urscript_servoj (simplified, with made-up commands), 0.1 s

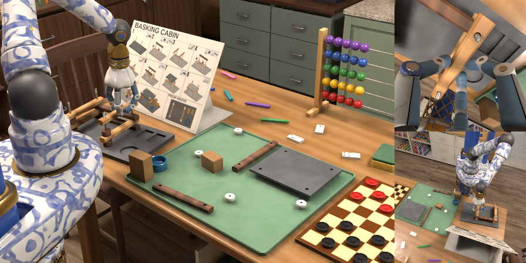R joints -46 44 -55 119 57 49 56, 458 39 110, 1 9 -100, -19 -98 -9, 22, tips 0 -24 147, 14 10 144, -13 10 145. Torso joints 531. Base. Camera -786 -801 840, 79 37 -48, 41 -91 -4
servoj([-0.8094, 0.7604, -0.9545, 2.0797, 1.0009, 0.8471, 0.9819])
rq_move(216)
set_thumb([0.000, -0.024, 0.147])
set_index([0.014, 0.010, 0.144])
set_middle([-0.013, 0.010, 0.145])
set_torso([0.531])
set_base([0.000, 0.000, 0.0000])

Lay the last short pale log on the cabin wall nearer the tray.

servoj([-0.7801, 0.7876, -0.9100, 2.0859, 1.0453, 0.8131, 0.9460])
rq_move(242)
set_thumb([0.000, -0.016, 0.144])
set_index([0.012, 0.007, 0.143])
set_middle([-0.010, 0.005, 0.143])
set_base([0.000, 0.000, 0.0001])
